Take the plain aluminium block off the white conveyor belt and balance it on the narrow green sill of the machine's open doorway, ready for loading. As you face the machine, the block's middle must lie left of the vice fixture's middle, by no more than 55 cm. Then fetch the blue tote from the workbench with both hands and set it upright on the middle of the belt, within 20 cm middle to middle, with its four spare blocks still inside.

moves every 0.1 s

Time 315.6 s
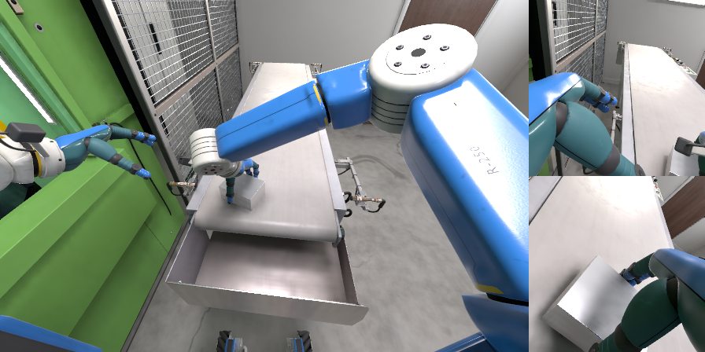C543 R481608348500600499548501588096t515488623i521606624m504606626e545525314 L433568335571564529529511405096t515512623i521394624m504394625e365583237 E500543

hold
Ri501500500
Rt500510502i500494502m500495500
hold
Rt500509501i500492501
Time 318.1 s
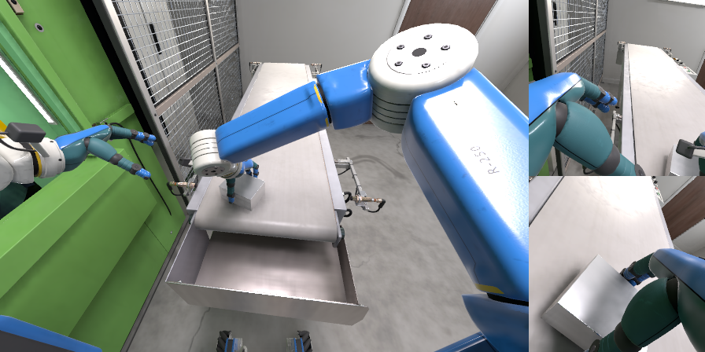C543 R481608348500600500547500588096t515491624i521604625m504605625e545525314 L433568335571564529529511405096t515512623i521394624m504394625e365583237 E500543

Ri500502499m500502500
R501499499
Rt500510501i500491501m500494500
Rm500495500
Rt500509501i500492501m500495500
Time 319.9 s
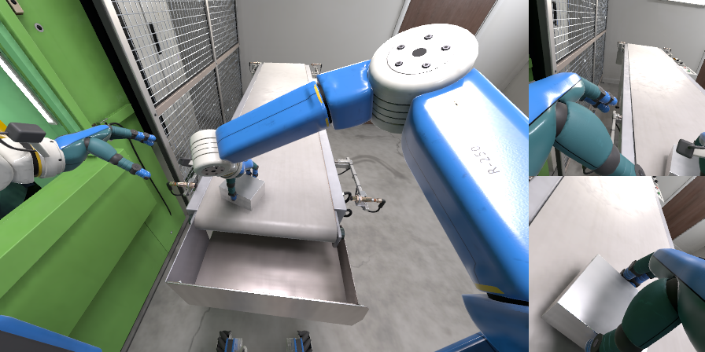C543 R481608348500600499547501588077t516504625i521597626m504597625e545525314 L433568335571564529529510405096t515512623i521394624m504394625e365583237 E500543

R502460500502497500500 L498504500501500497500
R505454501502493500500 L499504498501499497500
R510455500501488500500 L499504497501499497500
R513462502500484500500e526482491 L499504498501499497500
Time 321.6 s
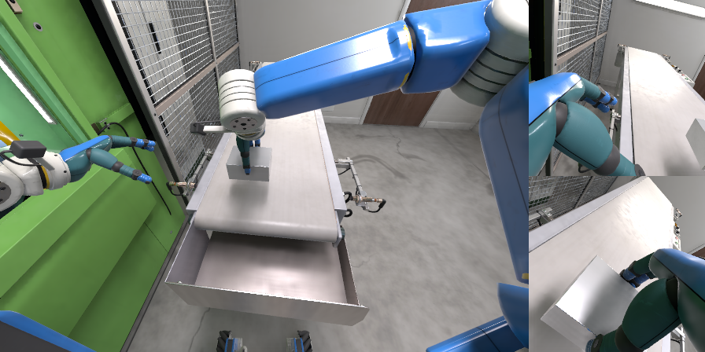C543 R488584351501600501512499599077t515504625i521596626m504596626e565513307 L430573336577556531531509405096t515512623i521394624m504394625e368591233 E500543

R501493496
hold
hold
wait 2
B500501504
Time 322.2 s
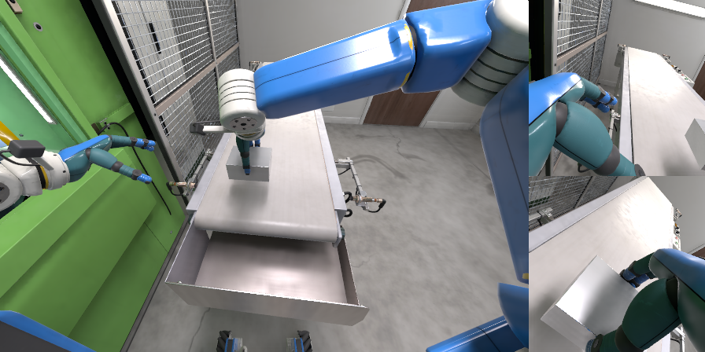C543 R488583350501600501512499599077t515504625i521596626m504596626e565513307 L431573335577556531531509405096t515512623i521394624m504394625e368591233 E500543

B499503511
B498505520
R499494497500500500500t502531497 B497506529
B496508537
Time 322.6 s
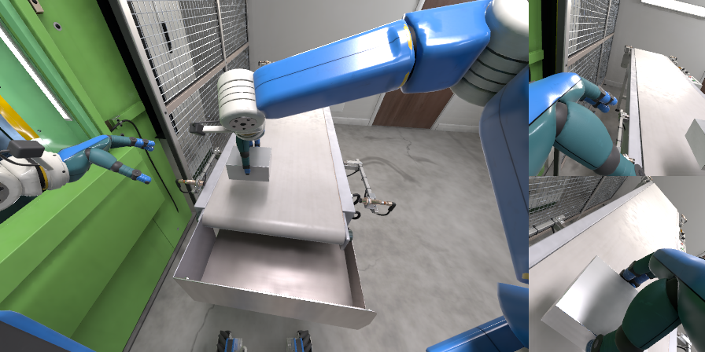C543 R488584350500600500512500599077t515504625i521596626m504596626e564513307 L430573335576557531531509405096t515512623i521394624m504394625e367591232 E500543

B495510544
B494512552
B494513559
B493514565
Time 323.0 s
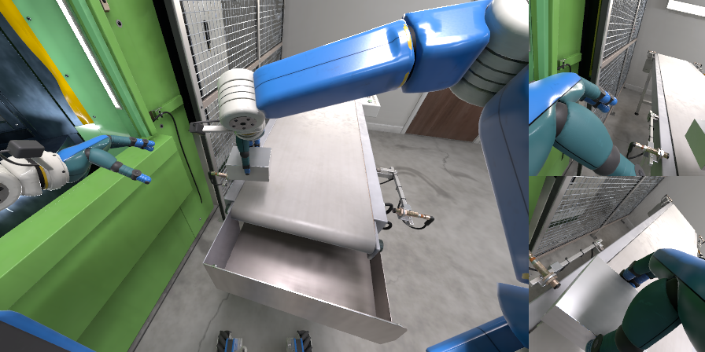C543 R488584350500600500512500599077t515504625i521596626m504596626e564513307 L430573335577556531531509405096t515512623i521394624m504394625e367591232 E500543

B492515570
B491516576
B491517579
B491518584
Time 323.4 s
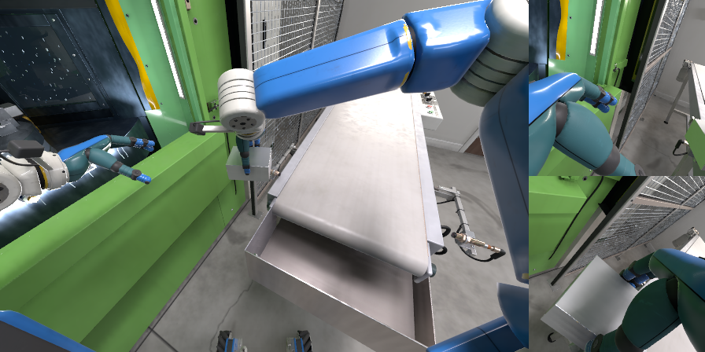C543 R488584350501600500512500599077t515504625i521596626m504596626e565513307 L430573335577556531531509405096t515512623i521394624m504394625e368591232 E500543

B491519586
B490519587
B490519588
B490519588
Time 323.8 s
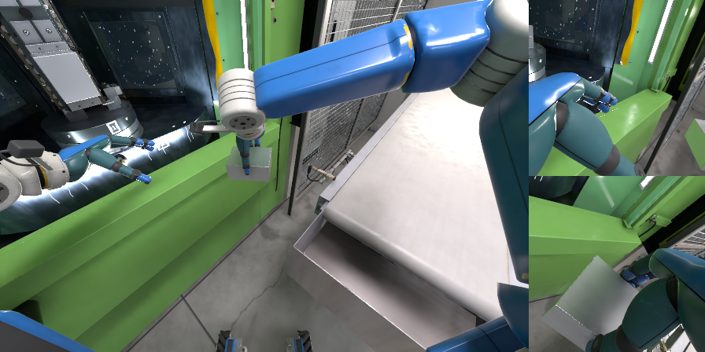C543 R488584350501600500512500599077t515504625i521596626m504596626e565513307 L431573335577556531531509405096t515512623i521394624m504394625e368591232 E500543

B490519587
B490519585
Rt503531497i499483501 B491518582
B491517579
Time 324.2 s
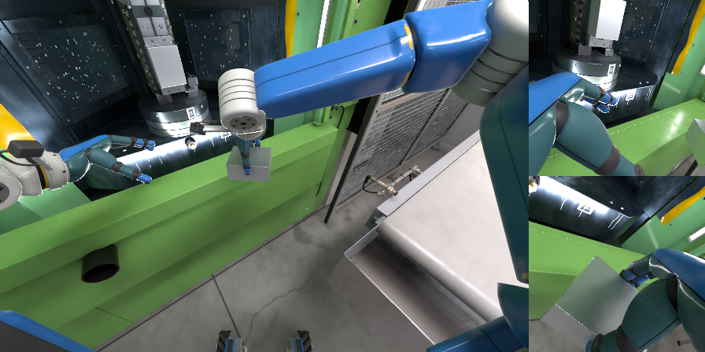C543 R488584350501600500512500599077t516504625i521596626m504596626e566513307 L431573335577556531531509405096t515512623i521394624m504394625e368591233 E500543

B492516574
B492515569
B493514563
B494512556
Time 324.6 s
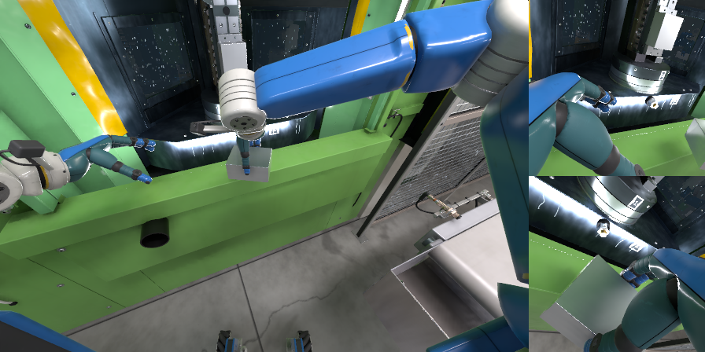C543 R489584350501600500512500599077t517504625i521596626m504596626e566513307 L431573335577556531531509405096t515512623i521394624m504394625e369591233 E500543

Rt500532496 B495510549
B496509543
B497508534
B497506526
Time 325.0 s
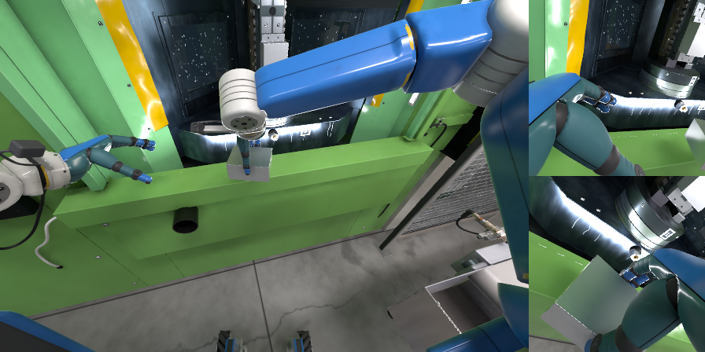C543 R489584350501600500512500599077t516504625i521596626m504596626e566513307 L431573335577556531531509405096t515512623i521394624m504394625e368591233 E500543

B498504517
B499502509
hold
Rt500531497
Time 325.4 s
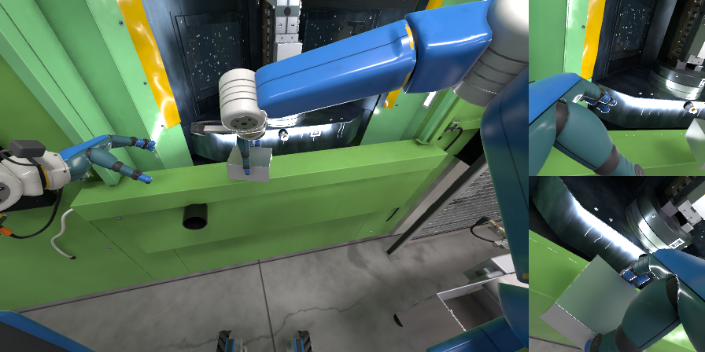C543 R489584350501600500512500599077t516504625i521596626m504596626e566513307 L431573335577556531531509405096t515512623i521394624m504394625e369591233 E500543

hold
hold
hold
R498498507501496500500
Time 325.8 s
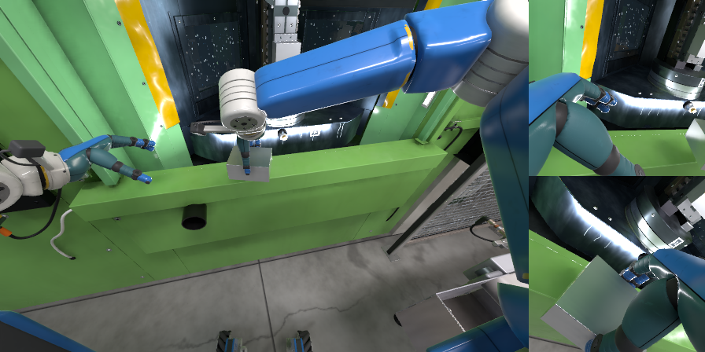C543 R488584350500600500512500599077t516504625i521596626m504596626e565513307 L431573335577556531531509405096t515512623i521394624m504394625e368591233 E500543

R497504517501491500500
R495509528500487500500
R494512532500485500500
R493513534501484500500
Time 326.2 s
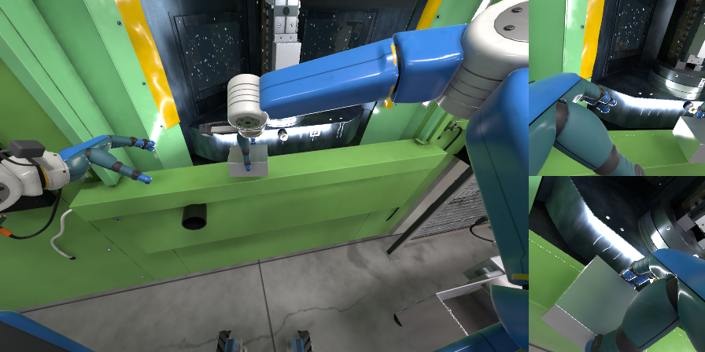C543 R486589361501600500496500600077t515503625i521596626m504596626e565519310 L431573335577556531531509405096t515512623i521394624m504394625e368591233 E500543

R494514531501485500500e495521510
R495516524501488501500e495518508
R497518514501492501500e494516507
R499517505e496513505
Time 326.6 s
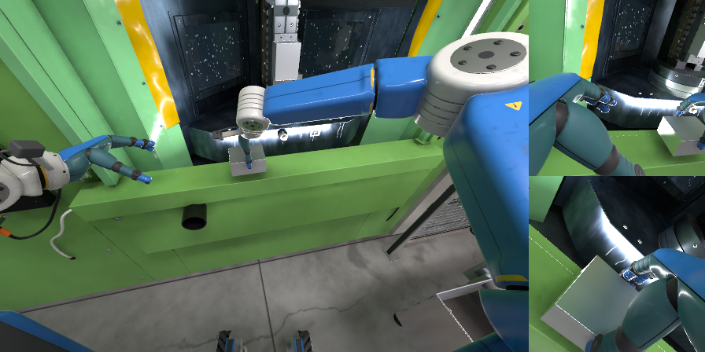C543 R484598371501600500480500598077t515504625i521596626m504596626e564527314 L431573335577556531531509405096t515512623i521394624m504394625e368591232 E500543

R500514499e496510504
R501509497e497508503
R501505497e499506502
Re498504502
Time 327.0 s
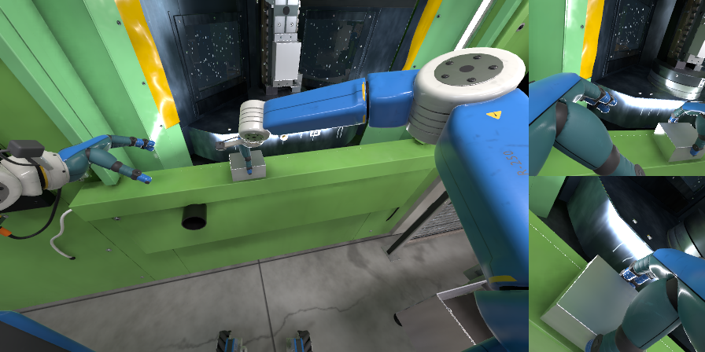C543 R484604372501600501479499598077t515504625i521596626m504596626e563531315 L431572335577556531531509405096t515512623i521394624m504394625e368591233 E500543

R501499497
hold
hold
hold
R501502497t500516500i500492501m500494500
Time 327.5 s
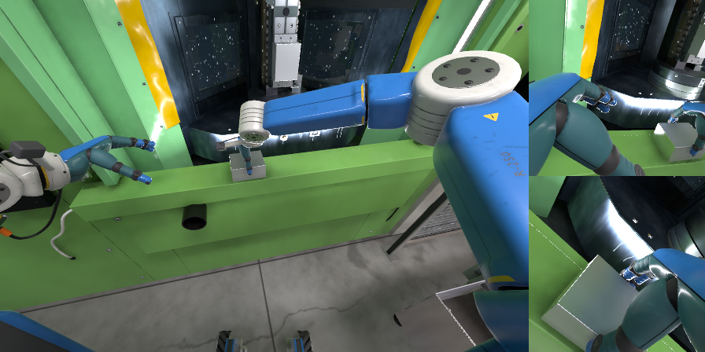C543 R483604372501600500479500598077t515504625i521596626m504596626e563531316 L431573335577556531531509405096t515512623i521394624m504394625e368591233 E500543

R501501498t500499500i500499500m500499500
Rt500498500i500502500m500502500
R501499498t500496500i500503501m500504500
R502497497t500488499i500506500m500509500
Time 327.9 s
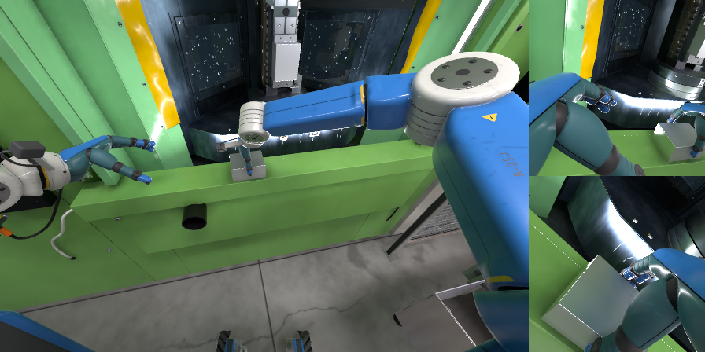C543 R483604373501600501479499598087t515500625i521602625m504600626e563532316 L431573335577556531531510405096t515512623i521394624m504394625e368591233 E500543

R502492498t500486498i500506499m500508500
R501481498i500504499
R502469498t500497499e501483494
R508460495499502500500i501500500
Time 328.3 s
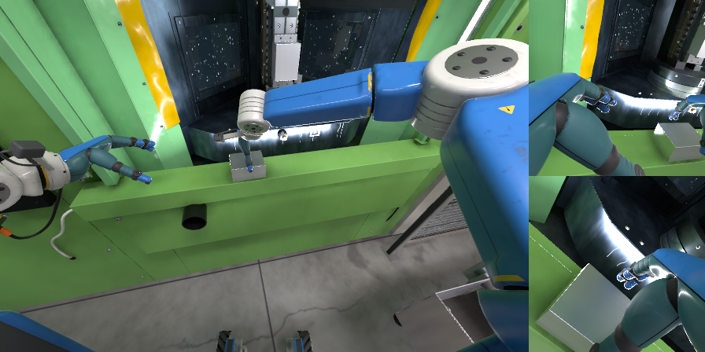C543 R484596372501600501479499598096t515488623i521606624m504607626e564528315 L431573335577556531531510405096t515512623i521394624m504394625e368591233 E500543

R517459491499504500500i500499500
R532465485498508500500
R545474480497511500500
R553480478496514500500i500504499e538483480
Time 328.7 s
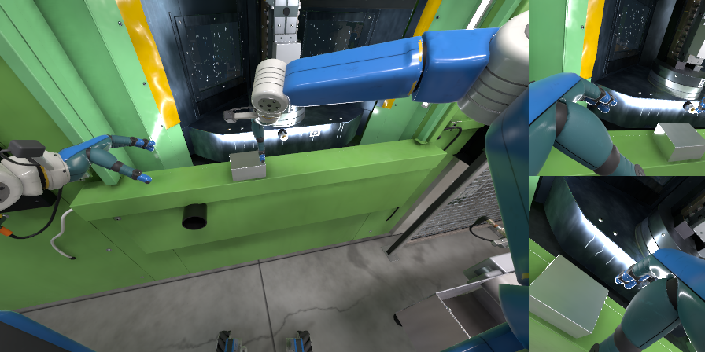C543 R497583366500600498490502600096t515488623i521601626m504607626e574520309 L431573336577556531531510405096t515512623i521394624m504394625e368591233 E500543

R554483477496514501500e538484477
R554483476496514500500
R554484476496514500500
R554484476496515500500
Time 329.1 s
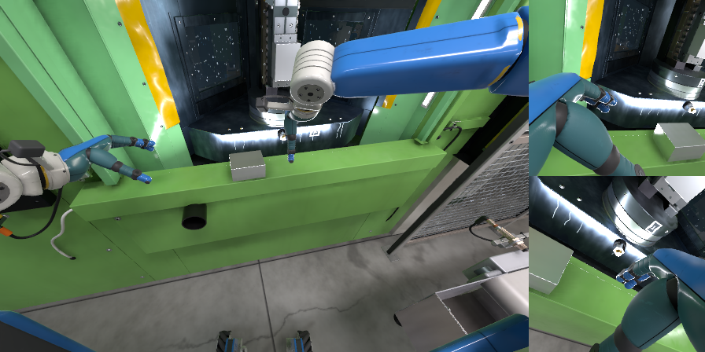C543 R518577357498600494510506599096t515488623i521605625m504607626e589514299 L431572336577556531531510405096t515512623i521394624m504394625e368591234 E500543

R554484477496515500500
R553484477496514500500e532495469
R550485478496513500500e529496469
R541488481496511500500e523498474
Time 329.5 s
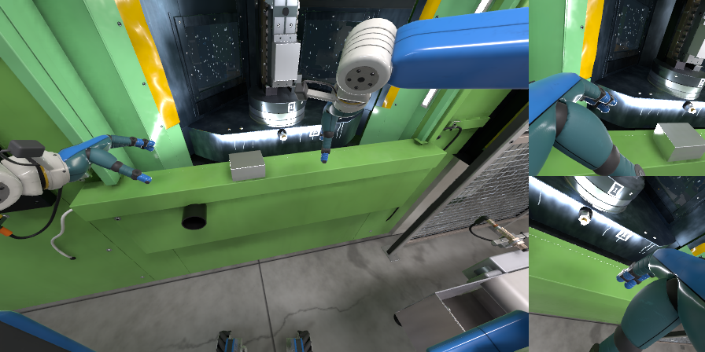C543 R537572348496599490528511595096t515488623i521605625m504607626e603513287 L430572336577556531531510405096t515512623i521394624m504394625e368591234 E500543

R530491486497508500500
R517495493
hold
R501499499
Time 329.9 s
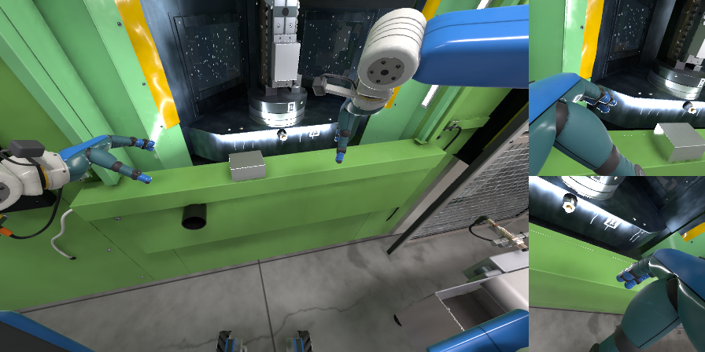C543 R543570346496599488533513594096t515488623i521605625m504607626e607513282 L430572336577556531531510405096t515512623i521394624m504394625e367591234 E500543

hold
hold
R501498499500501500500
hold
R501499499
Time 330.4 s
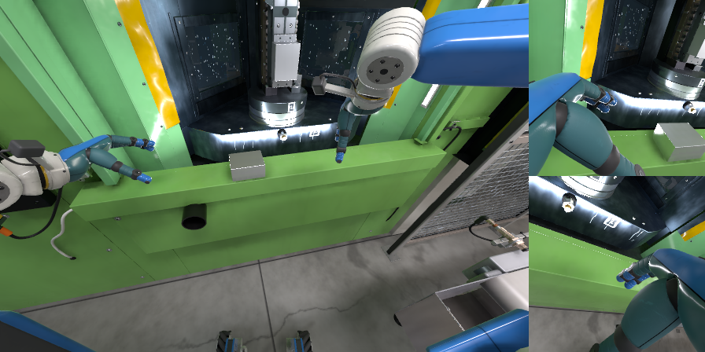C543 R543570346496599488534513593096t515488623i521605625m504607626e607513282 L430572336577556531531510405096t515512623i521394624m504394625e368591234 E500543

B497497498
B492492493
B486486488
B481481484
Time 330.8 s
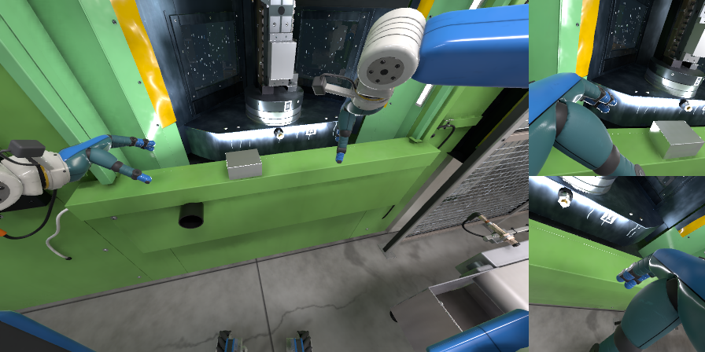C543 R544570346496599487534513593096t515488623i521605625m504607626e609513281 L431573335577556531531509405096t515512623i521394624m504394625e369591233 E500543

B477476480
B472471475
B467467471
B462464467
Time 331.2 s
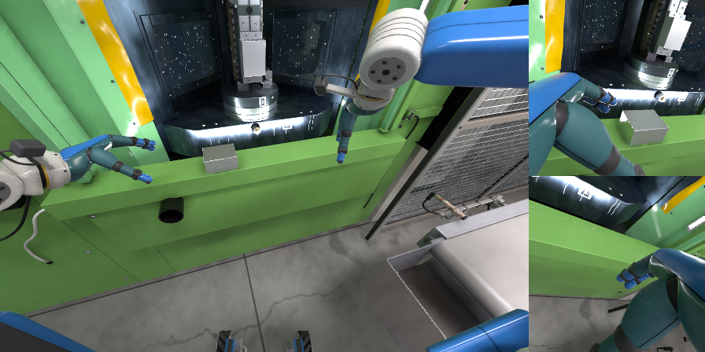C543 R544570346496599487534513593096t515488623i521605625m504607626e609513281 L431573335577556531531509405096t515512623i521394624m504394625e368591233 E500543

B458460464
B455457462
B452453459
B450452456
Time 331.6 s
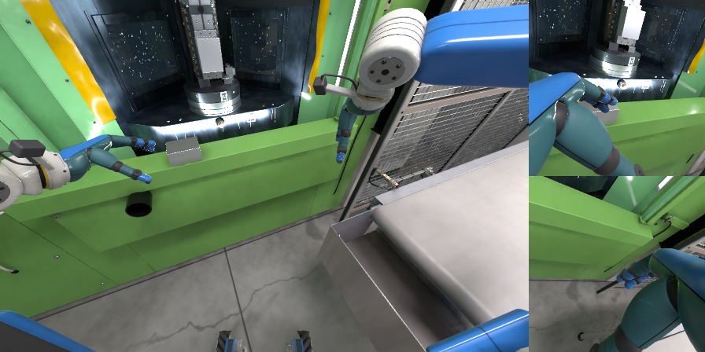C543 R544570346496599488534513593096t515488623i521605625m504607626e608513281 L431573335577556531531509405096t515512623i521394624m504394625e368591233 E500543

B448450454
B446448453
B444447453
B444447452
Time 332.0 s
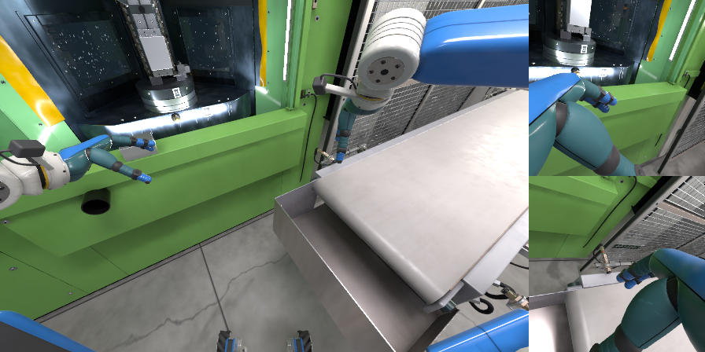C543 R543570346496599488534513593096t515488623i521605625m504607626e607513281 L431573335577556531531509405096t515512623i521394624m504394625e368591233 E500543

B444447452
B445447452
B447449454
B448450455
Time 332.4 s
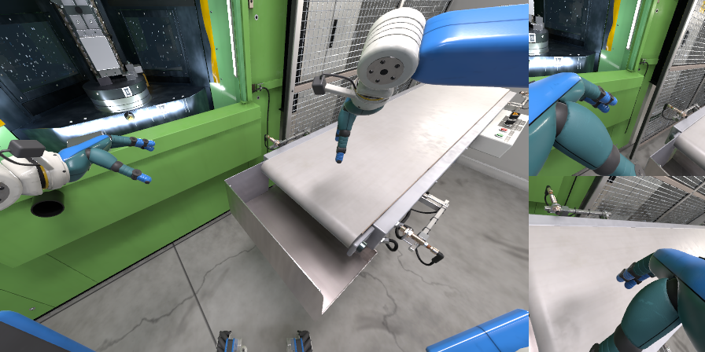C543 R543570346495599488534513593096t515488623i521605625m504607626e607513281 L430572336577556531531509405096t515512623i521394624m504394625e367591233 E500543

B451453458
B453455459
B456458462
B460461465
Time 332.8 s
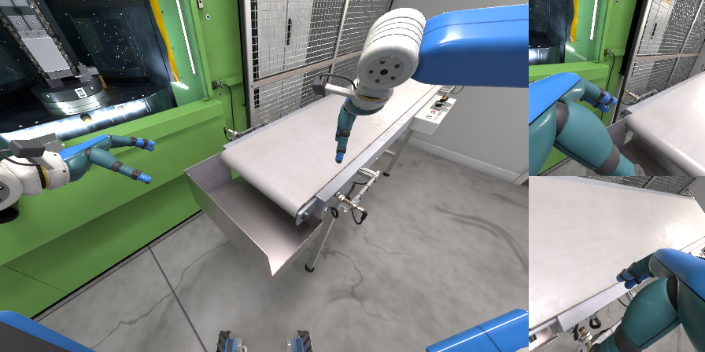C543 R543570346495599488534513593096t515488623i521605625m504607626e606513282 L430572336576557531531510405096t515512623i521394624m504394625e367591234 E500543

B464465469
B468469472
B473474477
B479478481
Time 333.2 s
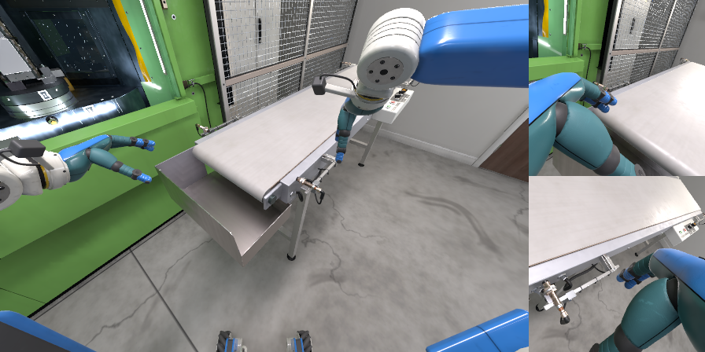C543 R543570346495599488534513593096t515488623i521605625m504607626e606513282 L430572336576557531531510405096t515512623i521394624m504394625e366591234 E500543

B484483485
B488488489
B493494495
B499498497
